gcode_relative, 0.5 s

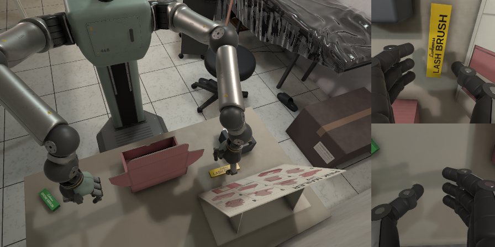R 643 -253 119, 0 -1 -100, 1 100 -1, 26, tips 0 -23 145, 23 21 147, 0 21 147, -23 21 147. L 687 266 64, 0 1 -100, 100 -5 0, 52, tips 0 36 145, 23 -34 147, 0 -34 147, -23 -34 147. Base. Camera 970 -94 898, -51 28 -81, 39 92 7

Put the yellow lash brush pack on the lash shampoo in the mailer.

T1 G91 G1 X0.4 Y0.1 Z-0.2 A0.0 B0.0 C0.0 S26.2
T2 G91 G1 X7.4 Y3.2 Z-39.7 A0.0 B0.0 C-0.5 S52.2
